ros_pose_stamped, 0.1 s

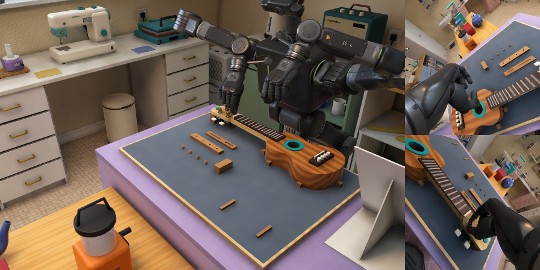R 394 26 88, 0 0 -100, 92 39 0, 1, tips 15 35 124, 16 58 125, 6 44 70, -10 40 61, -21 39 56. L 434 235 203, 0 0 -100, -100 0 0, 10, tips 17 -29 106, 17 -65 108, 6 -43 74, -10 -40 66, -21 -39 59. Base. Camera 1245 870 686, -55 -66 -51, -77 64 -1
right_pose: {position: {x: 0.3938, y: 0.0259, z: 0.0882}, orientation: {x: 0.551, y: 0.835, z: 0.000, w: 0.001}}
right_gripper: {position: 0.0011}
right_thumb: {thumb_x: 0.0148, thumb_y: 0.0350, thumb_z: 0.1242}
right_index: {index_x: 0.0158, index_y: 0.0582, index_z: 0.1250}
right_middle: {middle_x: 0.0062, middle_y: 0.0440, middle_z: 0.0696}
right_ring: {ring_x: -0.0096, ring_y: 0.0401, ring_z: 0.0613}
right_little: {little_x: -0.0207, little_y: 0.0392, little_z: 0.0556}
left_pose: {position: {x: 0.4336, y: 0.2354, z: 0.2035}, orientation: {x: 0.708, y: -0.706, z: 0.003, w: 0.000}}
left_gripper: {position: 0.0101}
left_thumb: {thumb_x: 0.0173, thumb_y: -0.0289, thumb_z: 0.1063}
left_index: {index_x: 0.0175, index_y: -0.0646, index_z: 0.1080}
left_middle: {middle_x: 0.0063, middle_y: -0.0434, middle_z: 0.0742}
left_ring: {ring_x: -0.0099, ring_y: -0.0402, ring_z: 0.0660}
left_little: {little_x: -0.0211, little_y: -0.0388, little_z: 0.0595}
base: {forward: 0.0000, left: 0.0000, turn_left: 0.000}

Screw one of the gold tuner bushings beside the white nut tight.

right_pose: {position: {x: 0.3946, y: 0.0257, z: 0.0883}, orientation: {x: 0.701, y: 0.713, z: 0.001, w: 0.001}}
right_gripper: {position: 0.0000}
right_thumb: {thumb_x: 0.0162, thumb_y: 0.0491, thumb_z: 0.1194}
right_index: {index_x: 0.0180, index_y: 0.0455, index_z: 0.1203}
right_middle: {middle_x: 0.0062, middle_y: 0.0439, middle_z: 0.0672}
right_ring: {ring_x: -0.0096, ring_y: 0.0402, ring_z: 0.0588}
right_little: {little_x: -0.0207, little_y: 0.0391, little_z: 0.0542}
left_pose: {position: {x: 0.4337, y: 0.2353, z: 0.2031}, orientation: {x: 0.708, y: -0.706, z: 0.003, w: 0.001}}
left_thumb: {thumb_x: 0.0173, thumb_y: -0.0290, thumb_z: 0.1063}
left_index: {index_x: 0.0172, index_y: -0.0651, index_z: 0.1078}
left_middle: {middle_x: 0.0063, middle_y: -0.0436, middle_z: 0.0745}
left_ring: {ring_x: -0.0099, ring_y: -0.0402, ring_z: 0.0662}
left_little: {little_x: -0.0216, little_y: -0.0388, little_z: 0.0595}
base: {forward: 0.0002, left: 0.0000, turn_left: 0.000}
